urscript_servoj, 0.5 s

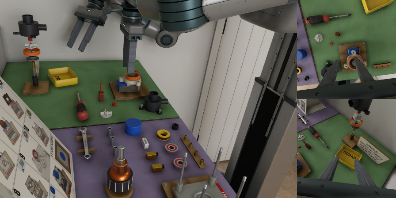R joints 23 22 8 99 47 -95 144, 674 -344 134, 47 40 -78, 64 -77 0, 54. L joints 74 -2 -92 90 73 -88 93, 502 -150 121, 0 0 -100, 0 -100 0, 52. Torso joints 870. Base. Camera 734 712 484, -31 -82 -48, -95 30 10
servoj([0.4068, 0.3904, 0.1465, 1.7297, 0.8151, -1.6580, 2.5171]) # right
rq_move(148) # right
servoj([1.2873, -0.0399, -1.6118, 1.5623, 1.2811, -1.5382, 1.6157]) # left
rq_move(151) # left
set_torso([0.870])
set_base([0.000, 0.000, 0.0000])

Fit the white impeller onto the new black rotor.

servoj([0.4060, 0.3910, 0.1475, 1.7294, 0.8160, -1.6575, 2.5161]) # right
servoj([1.2507, 0.1384, -1.6382, 1.4785, 1.2575, -1.4331, 1.3763]) # left
set_base([0.000, 0.000, -0.0003])
